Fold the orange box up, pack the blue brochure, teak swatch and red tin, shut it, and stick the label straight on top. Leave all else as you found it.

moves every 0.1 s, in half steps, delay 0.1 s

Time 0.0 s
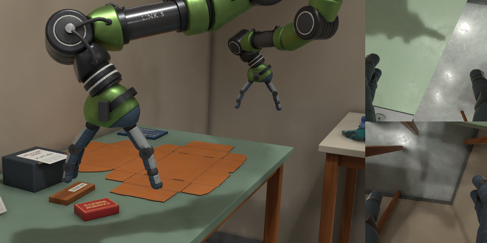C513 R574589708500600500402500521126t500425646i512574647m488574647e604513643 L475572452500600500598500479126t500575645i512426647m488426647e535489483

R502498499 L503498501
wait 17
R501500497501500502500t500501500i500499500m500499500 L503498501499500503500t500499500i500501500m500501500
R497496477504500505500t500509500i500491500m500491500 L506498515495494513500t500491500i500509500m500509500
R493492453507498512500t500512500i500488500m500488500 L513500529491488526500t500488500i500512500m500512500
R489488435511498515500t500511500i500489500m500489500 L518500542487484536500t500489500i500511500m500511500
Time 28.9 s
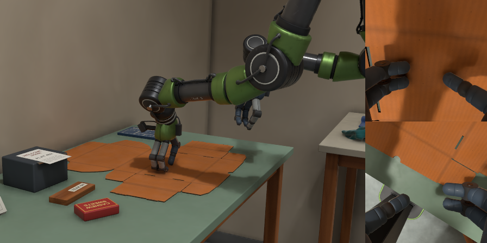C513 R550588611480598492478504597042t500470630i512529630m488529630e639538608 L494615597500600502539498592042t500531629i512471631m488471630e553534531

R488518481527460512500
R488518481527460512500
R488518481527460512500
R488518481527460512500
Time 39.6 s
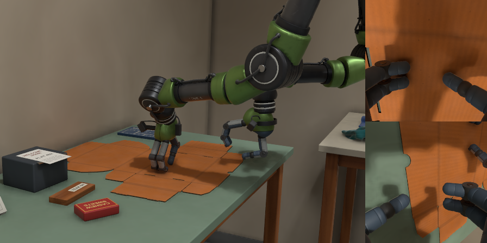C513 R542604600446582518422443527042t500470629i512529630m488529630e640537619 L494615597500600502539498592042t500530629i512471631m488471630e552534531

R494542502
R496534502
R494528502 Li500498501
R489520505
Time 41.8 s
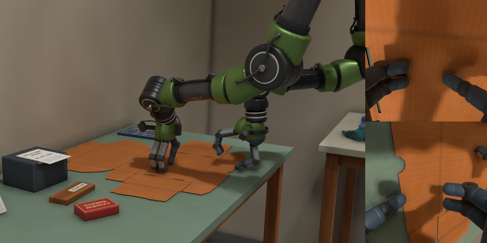C513 R537609602446582518422443525049t500464633i512529630m488529630e635538617 L494615597500600502539498592042t500530630i512470631m488471631e552534531

R472444512t500509498 Li500500501
R456432519500500500500t500510497
R435432526499500498500t500512496 L508534492
R426446532498500494500t500503497
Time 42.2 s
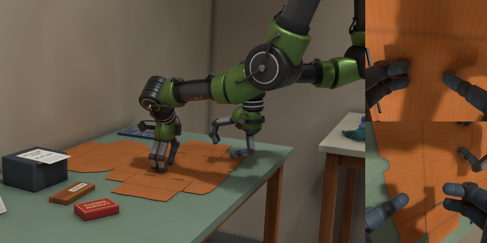C513 R533601604445582518422442525042t500470632i512529630m488529630e634539617 L494615597500600502539498592042t500530630i512470631m488471631e552534531

R420464537497500493500t500499498
R418484542499502492500
R429506548499508494500t500498500
R444526552499512494500 Lt500507504i500500501
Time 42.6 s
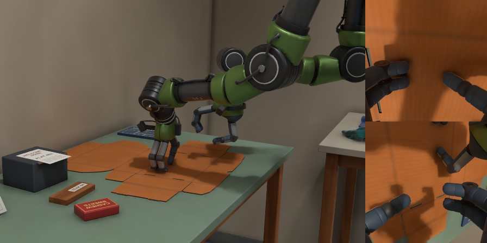C513 R520595610448584517420445526041t500471629i512529630m488529630e622539614 L494615597500600502539498592042t500530630i512471631m488471631e553534531

R457540547498512494500 Li500500501
R466542538498510494500 Li500500501m500499501
R478532525 Li500500501
R491514508 Li500500501
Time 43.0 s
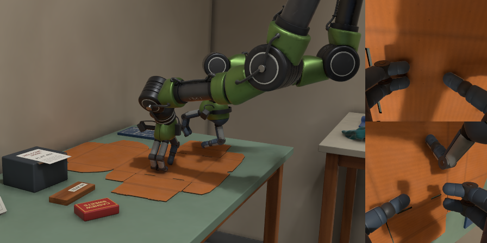C513 R513601617452586519420448531042t500470629i512529630m488529630e613539614 L494615597500600502539498592042t500531630i512471631m488471630e553534531

R512482482501494502500 Li500500501
R533454460502488506500 Lm500498502
R555442450503486507500
R572442456500492504500
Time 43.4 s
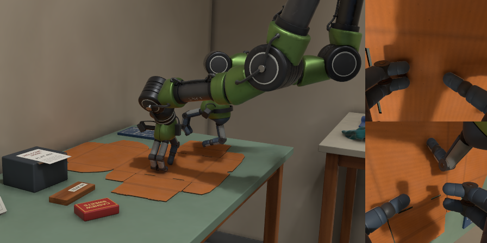C513 R516598614450585518420447529042t500470629i512529630m488529630e613539614 L494615597500600503539498592042t500531629i512471630m488471630e553534531

R576446478488514497500
R571450502472538490500 Lm500497502
R558468519457562481500 Lt500506504
R550488526448578475500
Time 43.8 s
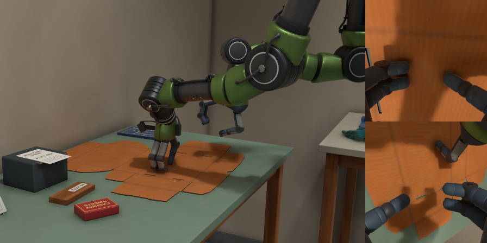C513 R528589610453587516423451540042t500470629i512529630m488529630e625539614 L494615597500600503539498592042t500531629i512471630m488471630e553534531

R545502529442586472500
R543508529440588471500 Lt500506505i500500501
R541508530440588471500
R541510530440588471500
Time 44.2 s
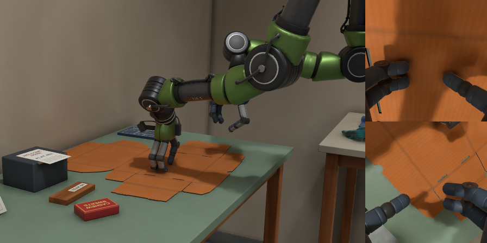C513 R536589614472596504447481583042t500470629i512529630m488529630e626539613 L494615597500600502539498592042t500530629i512470630m488471630e553534531

R543510529440590471500
R544512531438590472500
R544510531438590472500
R541510530441586473500 Li500501501m500497503
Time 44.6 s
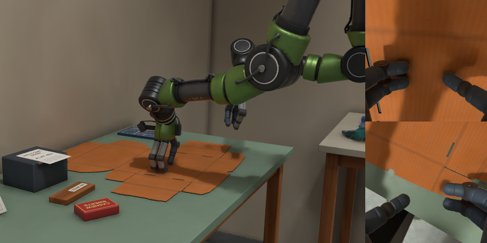C513 R543590619484597482494518598042t500470629i512529630m488529630e629539611 L494615597500600503539498592042t500530629i512470630m488471630e553534531

R534508523454568478500
R522506515470546485500
R510504509485524491500
R503504503494512496500
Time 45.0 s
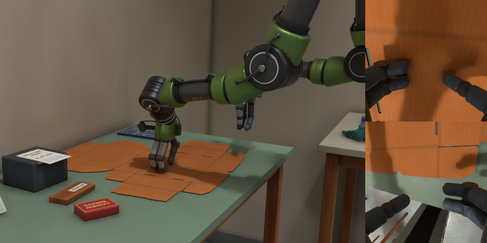C513 R549591622485592463532540586042t500470629i512529630m488529630e631539607 L494615597500600502539498592042t500530629i512470631m488471630e553534531

hold
R498502501 Li500502501
hold
hold
R493506490516478506500
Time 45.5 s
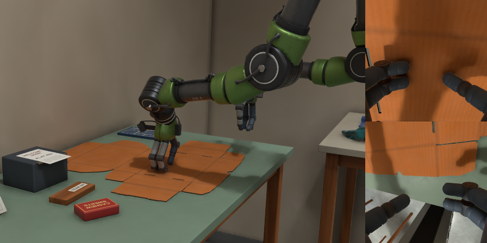C513 R549591622484591462535541584042t500470629i512529630m488529630e632539606 L494615597500600502539498592042t500530629i512471631m488471630e553534531

R489510479530456513500
R486514467541438519500
R485514465546432522500
R484516463547432523500 Li500500501
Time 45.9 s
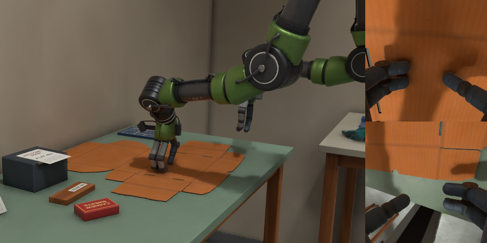C513 R548593620485595471517531594042t500470629i512529630m488529630e632539607 L494615597500600502539498592042t500530629i512471631m488471630e553534531

R485516465547430523500
R485516465547430523500
R487516464546430522500
R487518464546432522500
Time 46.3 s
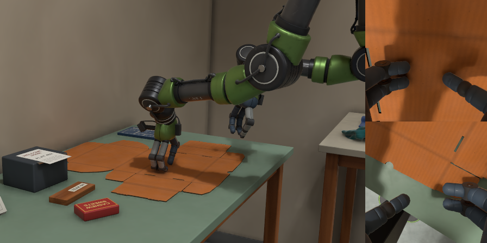C513 R546595614480598491477504597042t500470629i512529630m488529630e634538610 L494615597500600502539498592042t500530629i512471631m488471630e553534531

R487518464546432522500
R488518466549432523500
R488518466549430523500 Li500499501
R488518466547430523500
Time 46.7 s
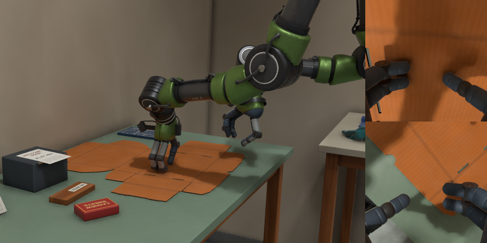C513 R544598609468595507444475579042t500470629i512529630m488529630e637538613 L494615597500600502539498592042t500530630i512471631m488471630e553534531

R488520466546432522500
R487530471543438519500
R485540476538446517500 Li500499500
R485548485524462511500
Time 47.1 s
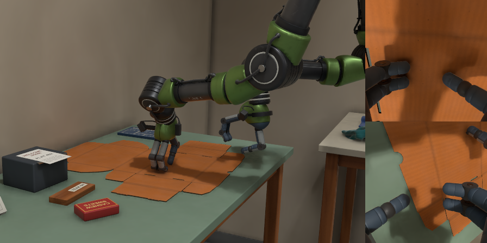C513 R542601604452586516425450543042t500470629i512529630m488529630e639538617 L494615597500600502539498592042t500530630i512471631m488471630e553534531

R486550493514478507500
R489546500 Lt500507505
R492538501 Li500499501
R494526502
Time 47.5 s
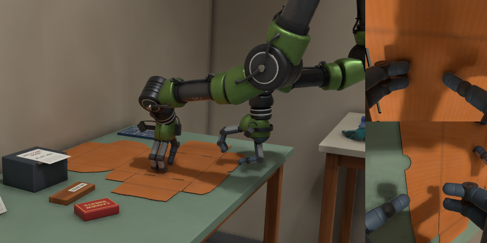C513 R540609602445582517422442524042t500470629i512529630m488529630e638538618 L494615597500600502539498592042t500530629i512471630m488471630e552534531

Lt500508505
hold
hold
R491502504
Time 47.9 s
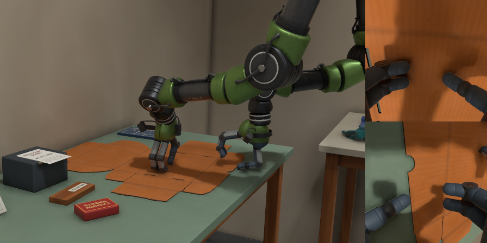C513 R539611602445582517422442524041t500471629i512529630m488529630e637538618 L494615597500600502539498592042t500530630i512471631m488471630e552534531

R485502506t500498501
R482502508 Li500498500
R482502508
hold
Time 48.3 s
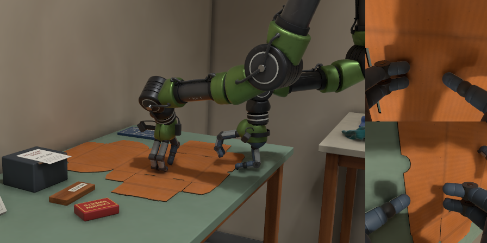C513 R538611603445582517422443524042t500470629i512529630m488529630e636538617 L494615597500600502539498592042t500530630i512471630m488471630e552534531

Rt500499501 Lt500508504i500499501
R491504504 Lm500497503
hold
Rt500501501
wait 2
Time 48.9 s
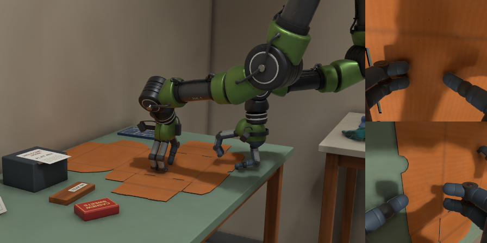C513 R537611603446582517421443524044t500468629i512529630m488529630e635538617 L494615597500600502539498592042t500531629i512470630m488471630e552534531

Rt500502501
R491502504
R491500504 Li500500501
Rt500502501
R491498504t500503501
R491498504 Lt500507505m500496503
R491498504t500504500
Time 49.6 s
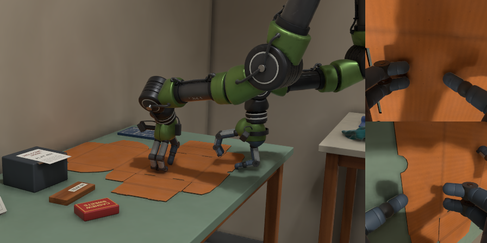C513 R537611603446582517421443524045t500467630i512529630m488529630e635538617 L494615597500600502539498592042t500531629i512471630m488471630e552534531

R491498504t500505500
Rt500506499
Rt500507499
Rt500508498 Lm500495504
hold
Rt500509497 Lm500495503
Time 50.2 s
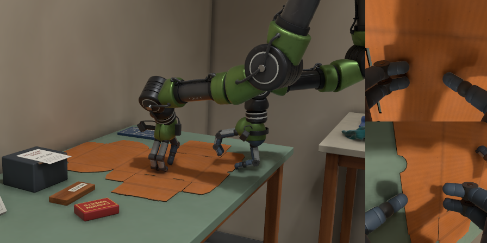C513 R537610603446582517421443524045t500467631i512529630m488529630e635538617 L494615597500600502539498592042t500530630i512470631m488471631e552534531

hold
Rt500509497 Li500501501
hold
hold
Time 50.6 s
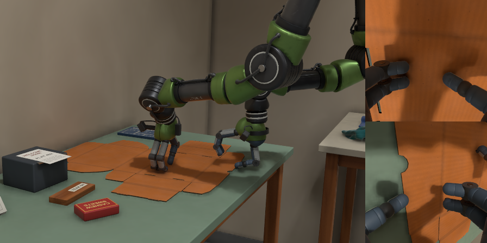C513 R537610603446582517421443524044t500468630i512529630m488529630e635538617 L494615597500600502539498592042t500530630i512470631m488471631e552534531

Rt500509498 Lt500507504
R491498504
R488496503
R488494503
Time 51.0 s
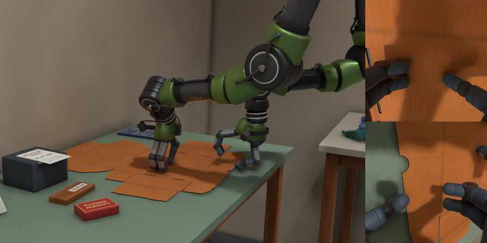C513 R537610603446582517421443524043t500470630i512529630m488529630e635538617 L494615597500600502539498592042t500530630i512471631m488471631e552534531

R488492503
R486492504502500504500
R486492504 Lm500494503
R486492504 Li500501500
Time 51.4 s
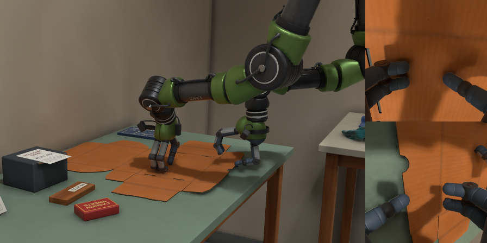C513 R537609603446582517421443524043t500470630i512529630m488529630e636538617 L494615597500600502539498592042t500530630i512471631m488471631e552534531

R486490504500500504500t500508497 Lt500506504
hold
hold
hold
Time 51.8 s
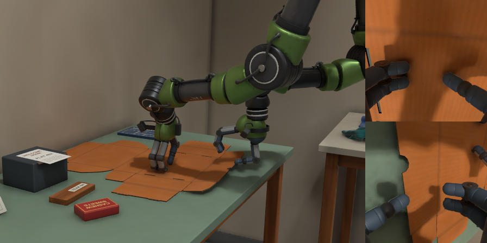C513 R537608603445582517422442524043t500470629i512529630m488529630e636538617 L494615597500600502539498592042t500530629i512471631m488471630e552534531

hold
R486492504502500504500t500508498
R485488504
R482484503
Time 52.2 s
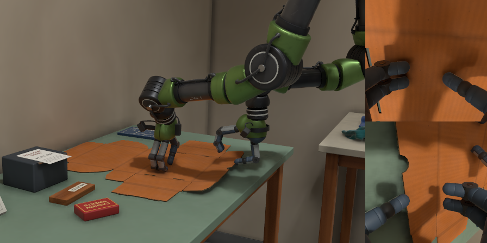C513 R537608603445581517422442524043t500470629i512529630m488529630e636538617 L494615597500600502539498592042t500530629i512471631m488471630e552534531

R480482504
R480480504
R478478505500500504500t500509498
R475478507
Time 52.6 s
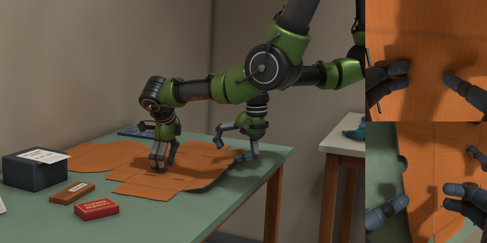C513 R536605604444581517422442524043t500469629i512529630m488529630e636538617 L494615597500600502539498592042t500530629i512471631m488471630e552534531

R473478507501500502500
R469476509
R465474511500500500500
R462474512 Lt500507504
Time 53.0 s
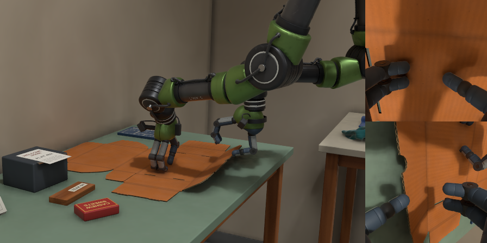C513 R535601604445582517422442524042t500470629i512529630m488529630e635538617 L494615597500600502539498592042t500530629i512471631m488471630e552534531

R460476513498500501500
hold
R476494506t500503501
R488500503500500500500t500497502
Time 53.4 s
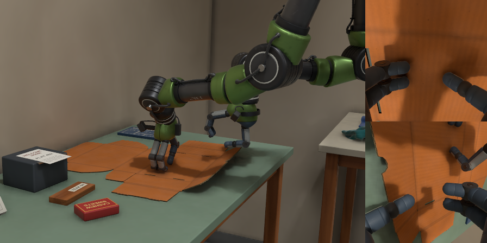C513 R530598606445582517422443524035t500477627i512529630m488529630e631539616 L494615597500600502539498592042t500530629i512471630m488471630e552534531

Rt500493502 Li500500501
Rt500493501
hold
Li500499501
